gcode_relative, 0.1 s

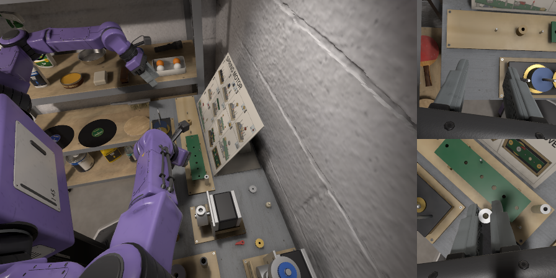R 475 -41 133, 41 27 -87, 55 -83 0, 15. L 518 329 200, 44 -22 -87, -44 -90 0, 44. Base. Camera 374 -417 721, 29 54 -79, 87 -49 -2

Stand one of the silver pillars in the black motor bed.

T1 G91 G1 X0.7 Y23.8 Z5.1 A-0.1 B0.1 C2.6 S11.5
T2 G91 G1 X0.3 Y1.4 Z-1.0
